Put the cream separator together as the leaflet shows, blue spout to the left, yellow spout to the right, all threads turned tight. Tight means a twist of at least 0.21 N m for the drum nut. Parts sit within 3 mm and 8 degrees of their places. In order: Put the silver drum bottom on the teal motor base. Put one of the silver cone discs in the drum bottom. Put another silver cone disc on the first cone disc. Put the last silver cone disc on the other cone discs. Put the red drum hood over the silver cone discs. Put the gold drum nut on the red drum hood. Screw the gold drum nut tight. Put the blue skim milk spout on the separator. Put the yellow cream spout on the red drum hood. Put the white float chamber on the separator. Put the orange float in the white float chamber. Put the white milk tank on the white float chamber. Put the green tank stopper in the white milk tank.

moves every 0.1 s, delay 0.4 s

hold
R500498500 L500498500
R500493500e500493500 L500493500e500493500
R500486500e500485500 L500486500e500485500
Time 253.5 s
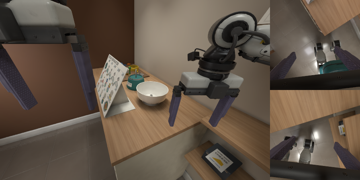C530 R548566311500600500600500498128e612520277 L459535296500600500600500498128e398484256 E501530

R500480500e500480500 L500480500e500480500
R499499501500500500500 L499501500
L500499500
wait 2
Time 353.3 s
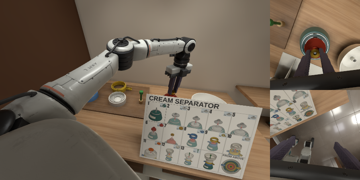C538 R590563257500600499572500431128e615521191 L557595369501600500596499528028e488527337 E543538

L499500500500553501500
L499500500501553501500e501500500
L499500500501553500500
L499500500501553500500
L499500500501553501500e500500499
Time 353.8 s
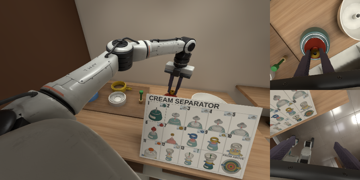C538 R590563257500600499572500431128e615521191 L557595369501600500575499434028e488528337 E543538

L499500501501553501500
L499499501501553500500
L499499501501553500500
L499499501501553500500e498499500
L499499501502552500500
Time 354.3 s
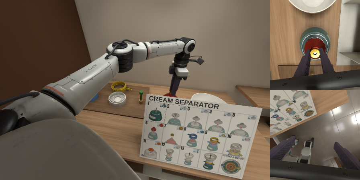C538 R590564257500600499572500431128e615521191 L557595368501600500484500401028e488529337 E543538

L499499501502552500500
L499499501501553500500e498498500
L499499501500553500500
L499499501500553500500
L499499501501551499500
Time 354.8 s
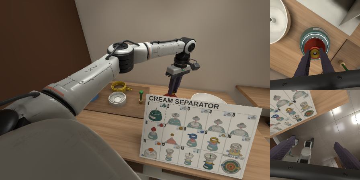C538 R590564257500600499572500431128e615521191 L557596368500600500408500461028e488530337 E543538

L499499501501542499500
L499499501500532500514e501499500
L499499501500517500500
L500499501500505500500
hold
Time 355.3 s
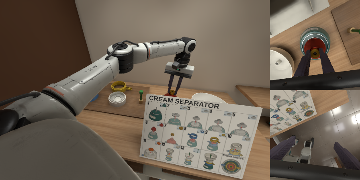C538 R590563257500600499572500431128e615521191 L557595368501600500422500563028e487531337 E543538

hold
L501500499
hold
hold
hold
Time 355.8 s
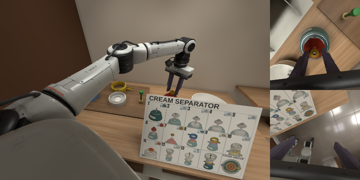C538 R590563257500600499572500431128e615521191 L557595369500600500438500579042e488531337 E543538

L500501500500492500500
L499501500500483500500
L499501500500471500500
L500501500500459500500e501498500
L500500500500451500500
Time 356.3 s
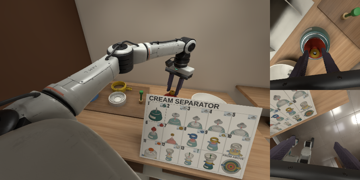C538 R590563257500600499572500431128e615521191 L557595369501600500437500577042e488531337 E543538

L500499500500448500500
L500500500500446500500e499498499
L500501500500446500500
L500500500500446500500
L500500500500446500500e499497499
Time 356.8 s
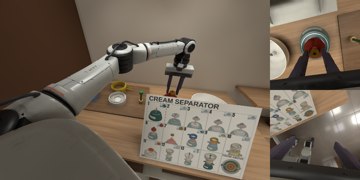C538 R590564257500600499572500431128e615521191 L557596369501600500401500517042e488531337 E543538

L500500500499446499500
L500499500499446499500
L500500500499445500500
L500500500500445500500e502498500
L500500500500446500500
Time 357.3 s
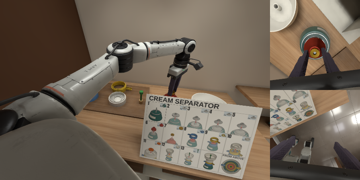C538 R590563257500600499572500431128e615521191 L557596369500600501435501424042e488530337 E543538

L500500500500446500500e501496499
L500500500499446500500
L500499500499446500500
L500500499500446500500
L500501499500446500500e499495499
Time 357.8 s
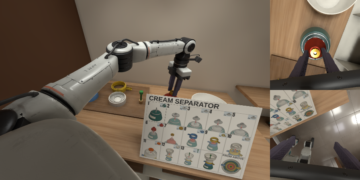C538 R590563257500600499572500431128e615521191 L557596369501600501532500405042e488529337 E543538

L500500500500446499500
L500499501500446499500
L500500500499446500500
L500501500499445500500
L500500500500446500500e500496499
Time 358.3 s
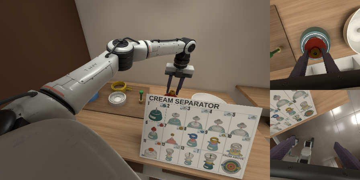C538 R590563257500600499572500431128e615521191 L557596369500600501598500480042e488528337 E543538

L500500500500446500500
L500500500500446499500
L500500500500448499500
L500499500500456500500e500497499
L500499500499468500500
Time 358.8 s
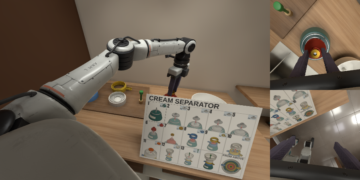C538 R590563257500600499572500431128e615521191 L556596369500600501567500574042e488527336 E543538

L500500500500483500500
hold
hold
L500500500500500500476
L500500500
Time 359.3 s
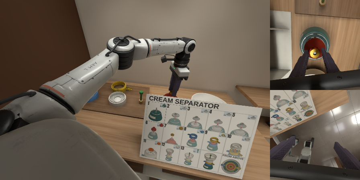C538 R590564257500600499572500431128e615521191 L557596369501600500494500600042e488526336 E543538

hold
hold
L500500501500502500500
L500500501500512500500
L500500501500525500500
L500500500500539500500e499499500
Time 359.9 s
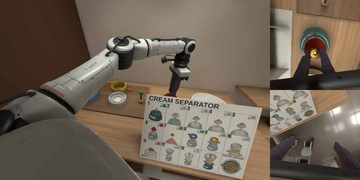C538 R590564257500600499572500431128e615521191 L557596369500600500492500600029e488526336 E543538

L500500500500549500500
L500500500500553500500
L500500500500554500500
L500500500500554500500e500499499
L500500500501554500500
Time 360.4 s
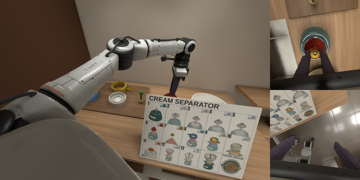C538 R590564257500600499572500431128e615521191 L557596369500600500528500596028e488527336 E543538

L500500500501554500500
L499500500500554500500
L499500500500554500500
L499499500500554500500e499498500
L499499500500554500500
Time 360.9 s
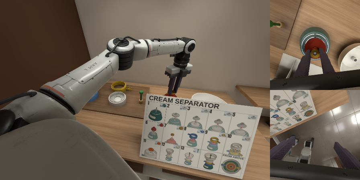C538 R590563257500600499572500431128e615521191 L557595369501600500597499526028e488527337 E543538

L499499500500554500500
L499499500501554500500
L499499500501554500500
L498499500501554501500e501499500
L498499500501554501500
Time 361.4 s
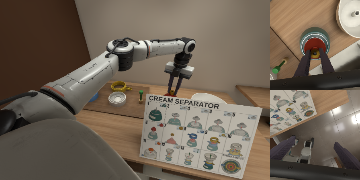C538 R590563257500600499572500431128e615521191 L557596369501600500571499430028e488528337 E543538

L498499501501554500500
L498499501501553500500
L498499501501553500500e499497500
L499499501501553500500
L499499501501548500500
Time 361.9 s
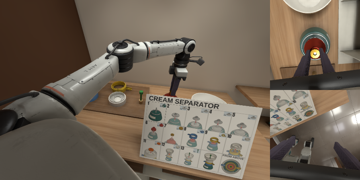C538 R590563257500600499572500431128e615521191 L557596368501600500477500403028e488530337 E543538

L499499501501542500500
L499499501501537500500
L499499501501535499500
L499499500501534499500
L500499499500533500500e499496499
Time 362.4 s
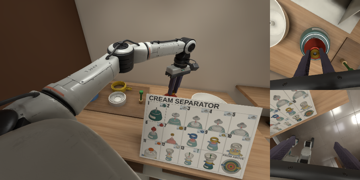C538 R590563257500600499572500431128e615521191 L557596368500600499406500466028e488530337 E543538

L499499500500529500500
L499499501500525500500
L499499500500524500500
L499499500500521500500
L499500500500512500500
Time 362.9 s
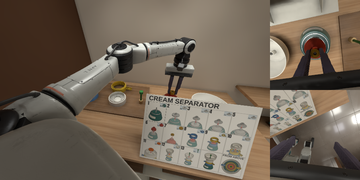C538 R590563257500600499572500431128e615521191 L557596368501600500405501531029e488530337 E543538

hold
hold
L499500500500507500500
L499500500500514500500
L499500500500515500500
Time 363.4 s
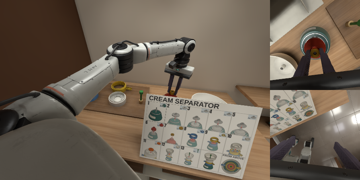C538 R590563257500600499572500431128e615521191 L557595369501600500422501563029e488531337 E543538

L499500500501512500521
L499500500501508500500
hold
hold
hold
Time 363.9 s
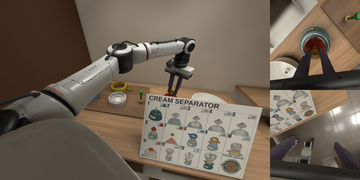C538 R590563257500600499572500431128e615521191 L557595369501600500433501574029e488531337 E543538

L501500500
hold
L500500500
hold
hold
